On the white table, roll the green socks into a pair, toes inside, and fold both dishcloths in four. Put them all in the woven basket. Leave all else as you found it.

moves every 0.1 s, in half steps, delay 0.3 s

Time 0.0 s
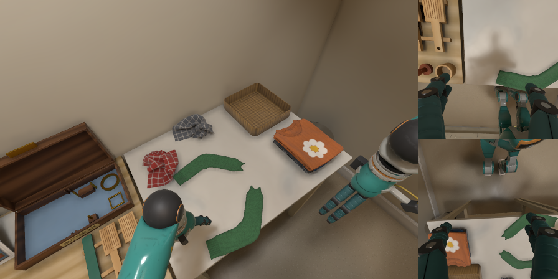C552 R579624297500600500415500447126t500425646i512574647m488574647e645585326 L474646281500600500585500553126t500575645i512426647m488426647e464601208

hold
R500496500 L500496500
R501486499e489506511 L500484500e497504503
R500472497e483504517 L500470500e494498506
R500462500e483492514 L500460500501500501500e497486503
R500452500501500501500e484482507 L501450499e499478504
R501446499e486476503 L501444499e503472506
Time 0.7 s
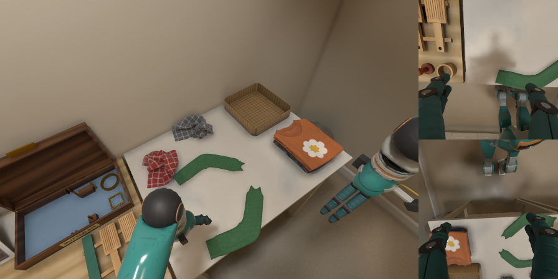C552 R579621296499600500415500447126t500425646i512574647m488574647e643585328 L474642281500600501585500553126t500575645i512426647m488426647e463601208

R501450499e489472500 L500450500e503470506
R501454499e493468499 L500454500e504466501
R500456500e496464496 L500456500e504462499
R501458499e499464496 L501456499501500501500e506460497
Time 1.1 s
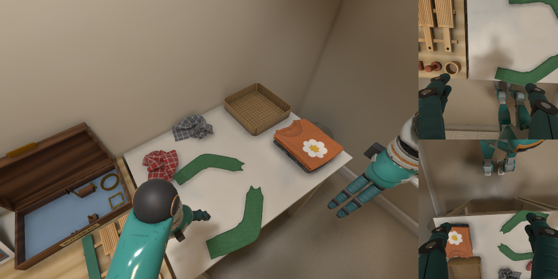C552 R580609296499600501415500447126t500425646i512574647m488574647e640580329 L474631281499600501585500553126t500575645i512426647m488426647e463595209

R501454499501500501500e499460493 L501452499e507458499
R501452499e501458490 L500450500e510456499
R501454499e503458489 L500452500e511456497
R500456500e503460486 L500454500e514454497
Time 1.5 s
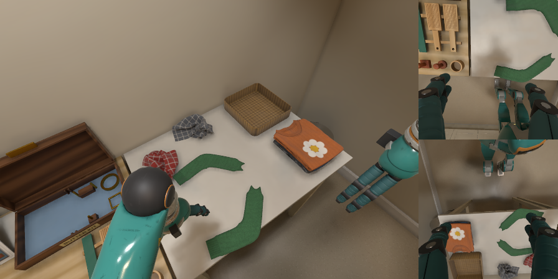C552 R580599296498600502415500447126t500425646i512574647m488574647e640572328 L474620281498600502585500553126t500575645i512426647m488426647e465586209

R500458500e504462484 L500458500e516456496
R500462500e506464483 L500464500e518458496
R497470503e507470482 L500474500e520466497
R499484504499500499500e506482483 L499488501499500499500e520474500
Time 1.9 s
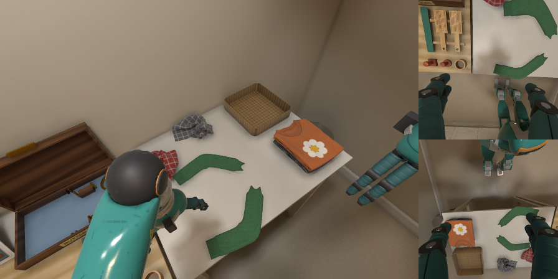C552 R580588296498600502415500447126t500425646i512574647m488574647e641563325 L474609280498600502585500553126t500575645i512426647m488426647e468576209

R497498506497500497500e499502493 L497504503497500497500e513494504
R497506506e493512501 L497512503
R497504503
hold
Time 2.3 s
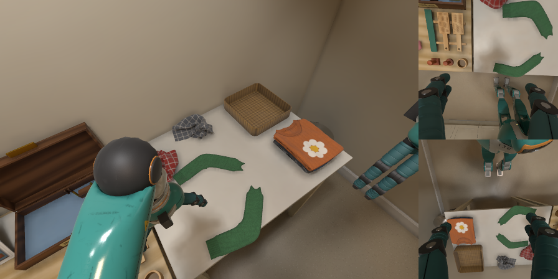C552 R579584296499600501415500447126t500425646i512574647m488574647e642559322 L474606281500600501585500553126t500575645i512426647m488426647e472570209

L501490499
hold
E497509
E492529
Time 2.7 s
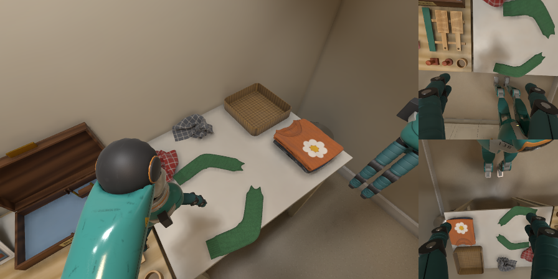C552 R579585297500600500415500447126t500425646i512574647m488574647e641560322 L474607281500600500585500553126t500575645i512426647m488426647e471571209

E486548
E485552
E490537
hold
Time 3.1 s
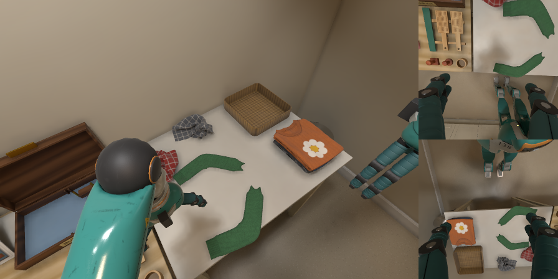C552 R579585297500600500415500447126t500425646i512574647m488574647e641560322 L474607281500600500585500553126t500575645i512426647m488426647e471571209

hold
hold
hold
hold
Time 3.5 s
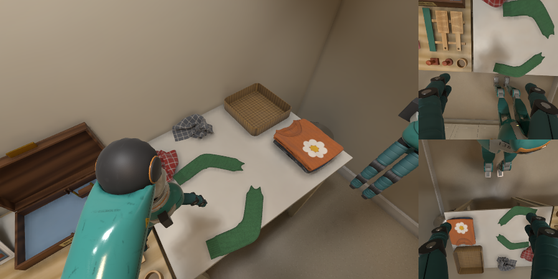C552 R579585297500600501415500447126t500425646i512574647m488574647e641560322 L474607281500600500585500553126t500575645i512426647m488426647e471571209

hold
R482526505500480500500t500505500i500495500m500495500e496504502 L507518501500488500500t500495500i500505500m500505500e498500496
R464554511500460500500t500512500i500488500m500488500e492504501 L513538503500474500500t500488500i500512500m500512500e498500493
R454568516500446500500e487502499 L514550505500466500500t500488500i500512500m500512500e497506495
R451570516500440500500t500510499i500489499m500489499e484498497 L516550503500462500500t500490500i500511500m500511500
R450576518500438500500t500507499i500489499m500489499e476510500 L517556502500462500500t500493500i500511500m500511500
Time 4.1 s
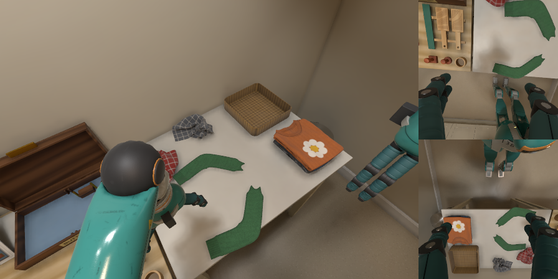C552 R575591298500600500424500435121t500430646i512568647m488568647e640561322 L475611281500600500580500561122t500570646i512431647m488431647e471571209

R449576516500436503500t500506500i500489500m500489500e466530505 L517554504500462500500t500494500i500511500m500511500
R447580518500438503500t500506500i500488500m500488500e461548508 L517558504500460500500t500494500i500511500m500511500
R447578518502438501500t500506500i500487500m500487500 L517556504500460500500t500494500i500511500m500511500
R449576516502436501500t500507500i500488500m500488500 L519554503500462500500t500493500i500511500m500511500
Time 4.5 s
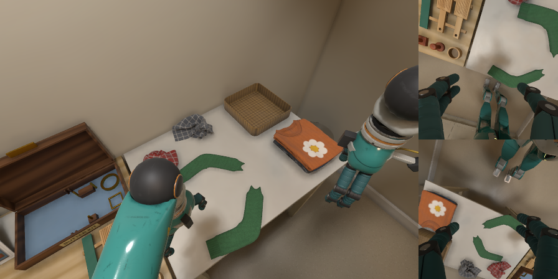C552 R564607302500600500463500407095t500441645i512554646m488554646e634564323 L479623282500600500559500581096t500559646i512445647m488445647e471575208

R449576516499438502500t500508500i500488500m500488500 L519556503500462500500t500492500i500511500m500511500
R450576518499438502500t500509500i500488500m500488500 L519556503502460501500t500491500i500512500m500512500
R449578516502438501500t500509500i500488500m500488500 L517556504500460500500t500491500i500512500m500512500e499534504
R449578516502438501500t500509500i500489500m500489500 L517554504500462500500t500491500i500512500m500512500
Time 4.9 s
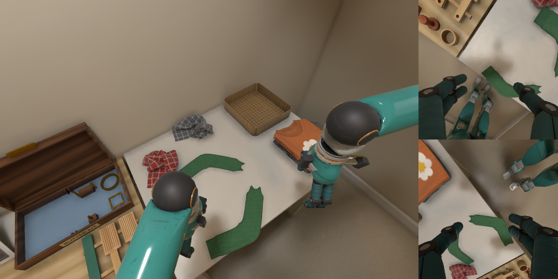C552 R552625306500600499509499400074t500449645i512541647m488541647e624576323 L483636283500600500532500595076t500551646i512458647m488458647e470580209

R447578518502436501500t500510500i500495500m500495500 L517556504501462498500t500492500i500505500m500505500
R449576519502436501500t500512500i500496500m500496500 L517556504500462500500t500489500i500506500m500506500
R449578516500438503500t500512500 L519556503500460500500t500488500
R450576515500438503500t500502500i500497500m500497500 L517552504502460501500t500499499i500502499m500502499
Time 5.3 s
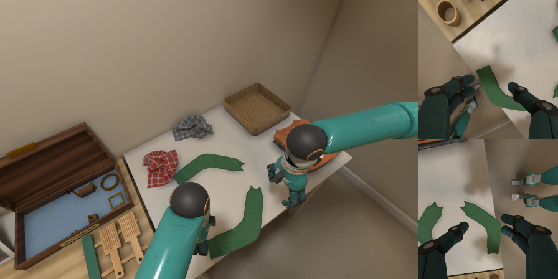C552 R541642310500600500554499416052t500459646i512528647m488528647e614586321 L487648284500600500502500600053t500541646i512470647m488470647e470587211

R453572515502438501500t500509498i500491498m500491498 L516552503500462500500t500493498i500507498m500507498
R456564514502446501500t500502500i500499500m500499500 L516548503500468500500t500496500i500501500m500501500
R463554512502458501500t500511498i500494499m500494499 L511540502500474500500t500492498i500504499m500504499
R479530509502476501500t500501501i500504501m500504501 L507522501500486500500t500487497i500508498m500508498
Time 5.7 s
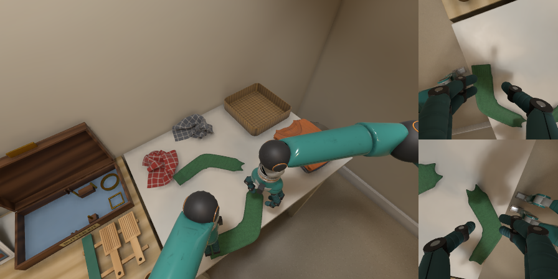C552 R529659314500600500587500451039t500468645i512525646m488525646e604596315 L491660285500600500472500596042t500533645i512474646m488474646e471593213

Lt500499500i500498500m500498500
R500500500 Li500496501m500496501
L500500500
R500506500 L500506500t500503501
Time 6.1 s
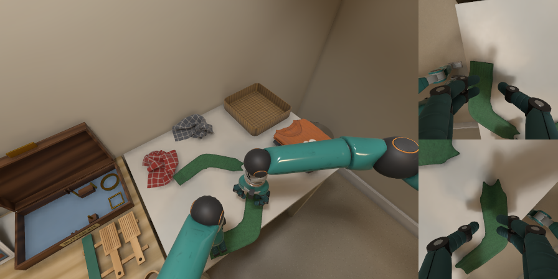C552 R524666316500600500595500469032t500474645i512524646m488524646e598600310 L492666285500600500461500592025t500522643i512480645m488480645e472596214

R498526506 L499528504500498500500
R496550510 L499550510
R498556509 L499554510500498500500
R498546506 L498546506
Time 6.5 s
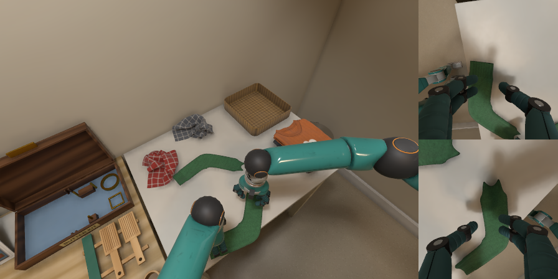C552 R524669316500600500595500469036t500473646i512526647m488526647e598601310 L492669286499600500460500592036t500527645i512474646m488474646e472597215

R499526502 L499526502
hold
hold
hold
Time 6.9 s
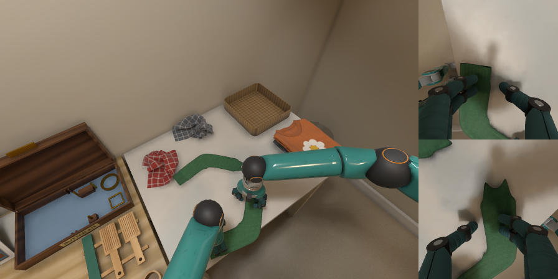C552 R523678318500600500595500469036t500473646i512526647m488526647e596607307 L492678287500600500459500591036t500527645i512474646m488474646e474603217

Rt500505500i500496500m500496500 Lt500496500i500504500m500504500
Ri500495500m500495500 Lt500495500i500505500m500505500
Rt500505500i500495500m500495500
Rt500505500i500495500m500495500 Lt500495500i500505500m500505500
Rt500505500i500495500m500495500 Lt500495500i500505500m500505500
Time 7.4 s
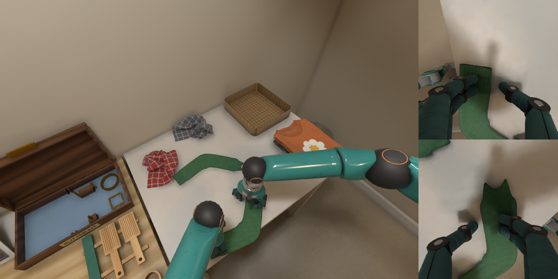C552 R524678318500600500595500469030t500476646i512524647m488524647e596607307 L492678287499600500459500591031t500525645i512476646m488476646e474603217

Rt500505500i500495500m500495500
Rt500505500i500495500m500495500 Lt500495500i500505500m500505500
Rt500505500i500495500m500495500 Lt500496500i500505500m500505500
Rt500505500i500495500m500495500 Lt500496500
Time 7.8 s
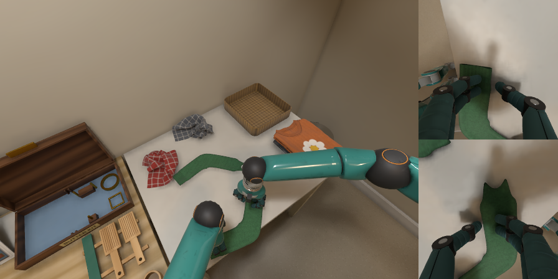C552 R524678318500600500595500469019t500482646i512518647m488518647e596607307 L492678287499600500459500591020t500519645i512482646m488482646e474603217

Rt500505500i500495500m500495500 Lt500496500i500505500m500505500
Rt500505500i500495500m500495500 Lt500496500i500505500m500505500
Rt500505500i500495500m500495500 Lt500496500i500505500m500505500
Rt500505500i500495500m500495500 Lt500496500i500505500m500505500
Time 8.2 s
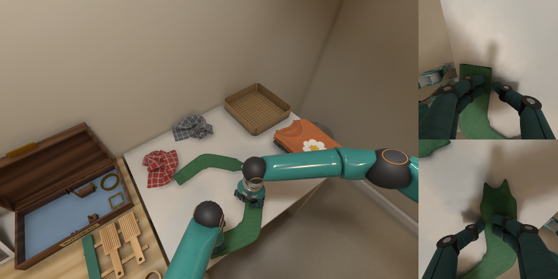C552 R524678318500600500595500469008t500487646i512513647m488513647e596607307 L492678287499600500459500591011t500515645i512486646m488486646e474603217

Rt500505500i500495500m500495500 Lt500496500i500505500m500505500
Rt500505500i500495500m500495500 Lt500496500i500505500m500505500
Rt500505500i500495500m500495500 Lt500496500i500505500m500505500
Rt500505500i500494500m500494500 Lt500496500i500505500m500505500
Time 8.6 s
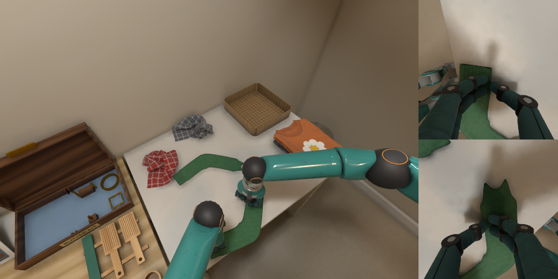C552 R524678318500600500595500469000t500493646i512507647m488507647e596607307 L492678287499600500459500591001t500510645i512492647m488492647e474603217

Rt500504498i500496498m500496498 Lt500496500i500505500m500505500
Rt500510495i500492496m500492496 Lt500495500
Rt500515492i500488494m500488494 Lt500496499i500502499m500502499
Rt500515493m500488495 Lt500494497i500506497m500506497
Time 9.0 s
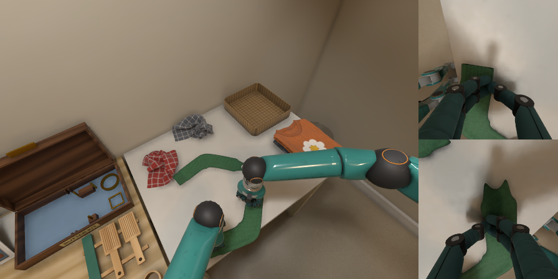C552 R524678318500600500595500469000t500496647i512504648m488504648e596607307 L492678287499600500459500591000t500507646i512496647m488496647e474603217

Rt500514493 Lt500489494i500510495m500510495
R500496500i500489495 L502496501t500486492i500513494m500513494
R500472500 L502472501
R499442502 L500444500t500487494
R499426502 L500426500
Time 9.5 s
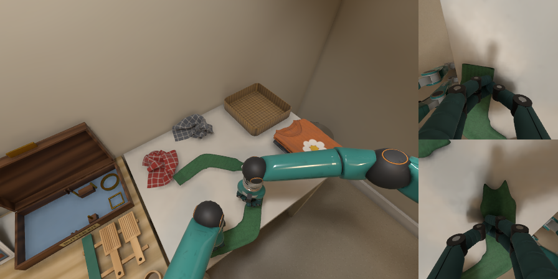C552 R524678318500600500595500469000t500498645i512503647m488503647e597607307 L492678287499600500459500591000t500504645i512498647m488498647e474603217

R500424500e504454511 L500422500
R500422500e504452511 L500422500
R500422500t500497500i500501500m500502500 L502422501t500501500i500497500m500497500
R500430500 L502430501
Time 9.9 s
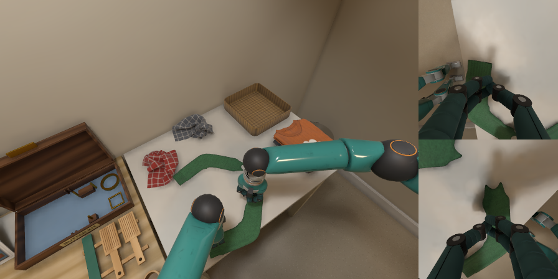C552 R523663318500600501595501469000t500498645i512503647m488502647e598599310 L492663287499600500459500591000t500504645i512499647m488499647e472595215

R499440502i500501500 L499440502
R499466502 L500466500t500499500
Rm500499499 Lt500498499i500501499m500501499
R500500500t500501499i500499499
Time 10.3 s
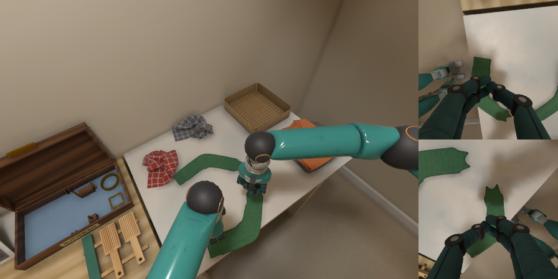C552 R523648318500600500595501469000t500495646i512504647m488504647e598590311 L492648287499600500460500591000t500505645i512496647m488496647e472588215

hold
hold
Rt500502499i500499499m500498499 Li500502499m500502499
hold
Ri500498499
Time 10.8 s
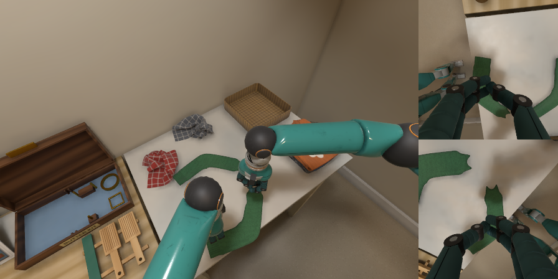C552 R524646318500600500595500469000t500495645i512503646m488504646e598590311 L492646287499600500459500591000t500504645i512496646m488496646e472587215

Rt500503499 Lt500498499
hold
hold
hold
Rt500502500
hold
Ri500499500
Rt500501499m500499500
Ri500499500
Rm500499500
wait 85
R500514500 L500514500
R500528500t500497500i500503500m500503500 L500528500t500503500i500498500m500498500
R500536500t500487501i500513501m500513501 L499536502t500513501i500488501m500487501
R500536500t500482500i500518500m500518500 L499536502501500498500t500518500i500485500m500485500
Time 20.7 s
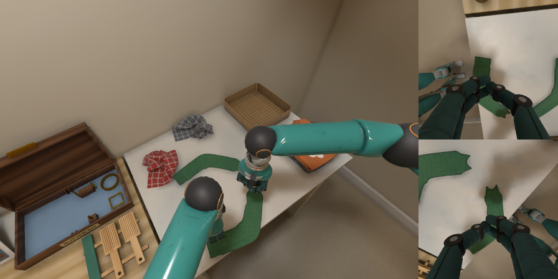C552 R523647318500600500595500469000t500495645i512504647m488504647e598590311 L492647287499600500459500591000t500504645i512496646m488496646e472588215

R500538500t500480500i500520500m500520500 L500538500t500520500i500480500m500480500
R500540500 L500540500t500514500i500485500
R500540500 L502540501
R499538502 L500540500e503512503
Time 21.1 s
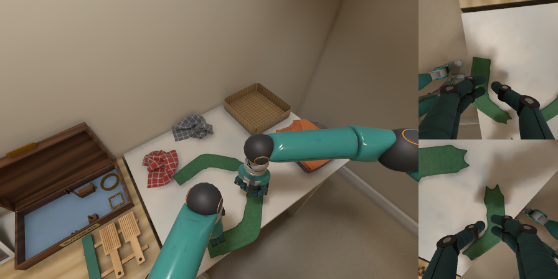C552 R523656318500600500595500469021t500480645i512518647m488518647e598595311 L492656287500600500459500591020t500520645i512483646m488483646e472592215

R499538502 L499540502
R500540500 L499538502
R501542498 L500542500500502500500
R500540500 L500540500
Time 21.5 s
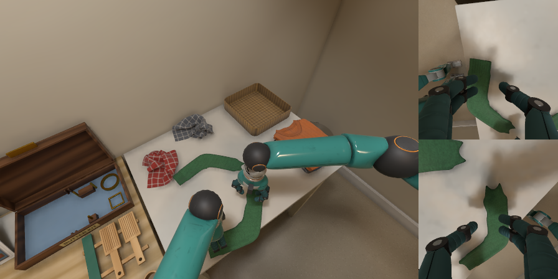C552 R523664318500600500595500469036t500473645i512526647m488526647e597599310 L492664288500600500459500591036t500528646i512474647m488474646e473595216

R499538502e494514495 L500540500
R498540499 L500540500
R500536500 L500536500
R500528500 L500528500
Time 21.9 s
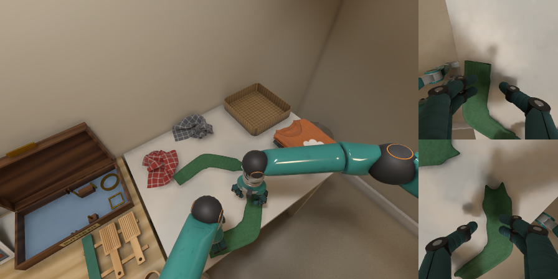C552 R523673318500600500595500469036t500473645i512526647m488526647e596604308 L492674288500600500460500592037t500528646i512474647m488474646e473600217

R501516498 L500518500
R501506498 L500506500
hold
Lm500499501
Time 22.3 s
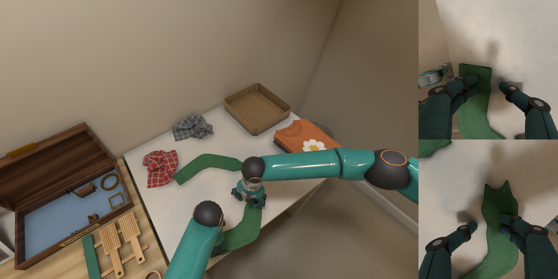C552 R523679318500600500595500469036t500473645i512526646m488526647e596607307 L492679288500600500460500592037t500528646i512474646m488474646e474603217

Rt500503500i500497500m500496500 Lt500496500i500504501m500503501
R500506500t500504500i500496500 L500504500t500495500i500504500m500504500
Rt500504500m500496500 L500506500t500495500i500505500m500505500
Rt500504500i500496500m500496500 Lt500495500i500505500m500505500
Rt500504500i500496500m500496500 L499506502t500495500
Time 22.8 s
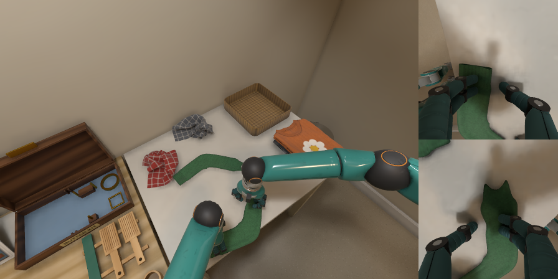C552 R523679318500600500595500469032t500474645i512524646m488524646e596607307 L492679288500600500460500592032t500525646i512476647m488476647e474603217

R497506500t500504501 Lt500495500i500504501m500504501
Rt500504501i500497501m500496501 L499506502t500495500i500504501m500504501
Rt500504500i500497501 Lt500495500i500504501m500504501
Rt500506500i500497501m500497501 L499508502t500495500i500504500m500505500
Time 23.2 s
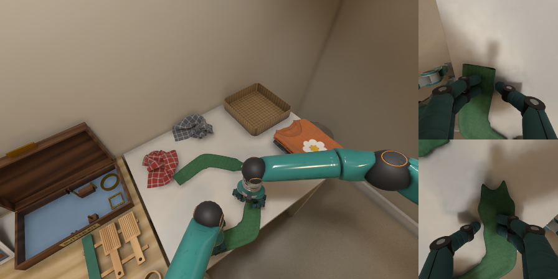C552 R523679318500600500595500469023t500479645i512520646m488520646e596607307 L492680288500600500460500592021t500519645i512481646m488481646e474603217

Rt500506499i500496500m500496500 Lt500495500i500505500m500505500
Rt500505500i500496501m500496501 Lt500495500i500504500m500505500
Rt500505500i500496501m500496501 Lt500495500i500504501
Rt500505500i500496500m500496500 Lt500495500i500503501m500503501
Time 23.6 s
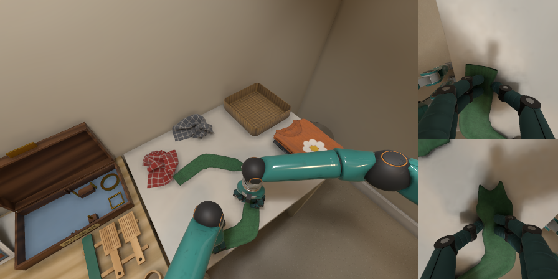C552 R523679318500600500595500469014t500485646i512516646m488516646e595607307 L492680288500600500460500592011t500514645i512486646m488486646e474604217

Rt500505500i500496500m500495500 Lt500495500i500503501m500503501
Rt500505500i500496500m500495500 Lt500495500i500504501m500504501
Rt500505500i500496501 Lt500495500i500504501m500504501
Rt500505500i500497501m500497501 Lt500494499i500504500m500504500
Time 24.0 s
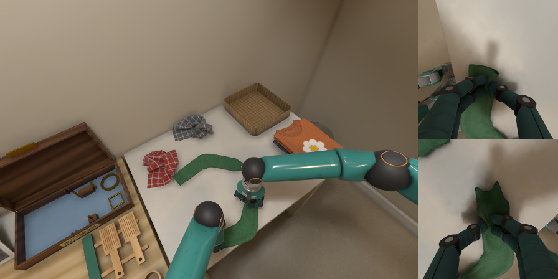C552 R523679318500600500595500469003t500490645i512512646m488511646e595607307 L492680288500600500460500592001t500508646i512490646m488491646e474604217

Rt500505500i500496501m500496501 Lt500496499i500505500m500505500
Rt500505499i500496500 Lt500495498i500503499m500503499
Rt500505499i500495500m500495500 Lt500490495i500507497m500507497
Rt500502499i500494500m500499500 Lt500484492i500511495m500511495
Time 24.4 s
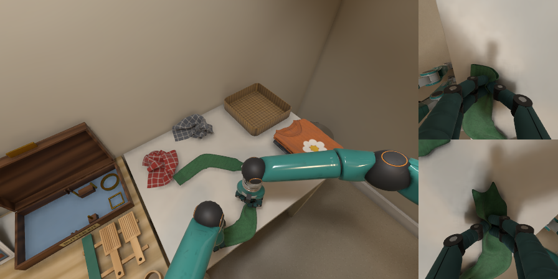C552 R523679318500600500595500469000t500494646i512508647m488507647e596607307 L492679288500600500460500592000t500507647i512492647m488493647e474603217

Rt500507497i500496498m500496498 Lt500484492
Rt500513494i500492496m500492496
Rt500518491i500489494m500488494
Ri500489495m500488495
R502508501498500499500
Rt500516492
R500506500 L497506500
